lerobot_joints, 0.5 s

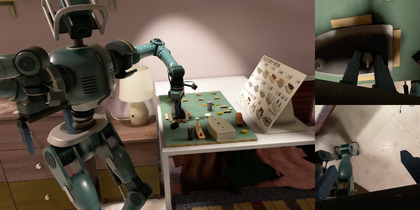R joints 10 107 11 123 -65 97 -145, 307 -370 275, 0 0 -100, 0 -100 0, 110. L joints 84 96 -104 136 -104 76 57, 266 364 52, 0 0 -100, 28 -96 0, 24. Torso joints 387. Base. Camera 901 -714 603, -53 76 -38, 83 56 -6
{"right_j1.pos": 9.7, "right_j2.pos": 106.7, "right_j3.pos": 10.6, "right_j4.pos": 123.2, "right_j5.pos": -64.9, "right_j6.pos": 97.4, "right_j7.pos": -145.0, "right_grip.pos": 100, "left_j1.pos": 83.9, "left_j2.pos": 96.4, "left_j3.pos": -103.7, "left_j4.pos": 135.6, "left_j5.pos": -103.8, "left_j6.pos": 75.6, "left_j7.pos": 56.8, "left_grip.pos": 22, "t1.pos": 386.7, "forward.pos": 0.0, "left.pos": 0.0, "turn_left.pos": 0.0}

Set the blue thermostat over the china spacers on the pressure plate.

{"right_j1.pos": 9.6, "right_j2.pos": 106.7, "right_j3.pos": 10.7, "right_j4.pos": 123.3, "right_j5.pos": -64.8, "right_j6.pos": 97.3, "right_j7.pos": -145.0, "right_grip.pos": 100, "left_j1.pos": 88.7, "left_j2.pos": 100.4, "left_j3.pos": -94.1, "left_j4.pos": 132.9, "left_j5.pos": -93.7, "left_j6.pos": 86.1, "left_j7.pos": 51.4, "left_grip.pos": 22, "t1.pos": 386.7, "forward.pos": 0.0, "left.pos": 0.0, "turn_left.pos": 0.0}
